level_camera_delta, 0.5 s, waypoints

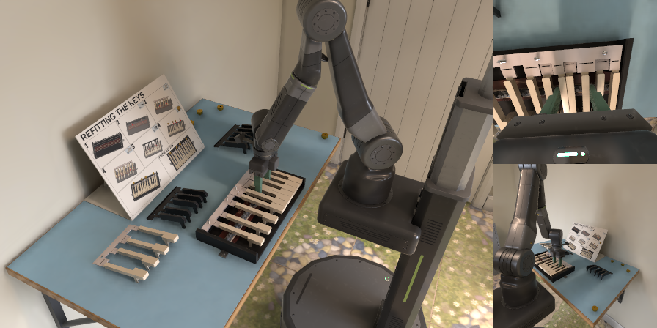R 62 957 1085, 0 100 0, 45 -1 89, 53. Base. Camera 1004, 1 63 78, 100 -1 0

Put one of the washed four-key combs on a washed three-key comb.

R500500500500500500515 B500500500
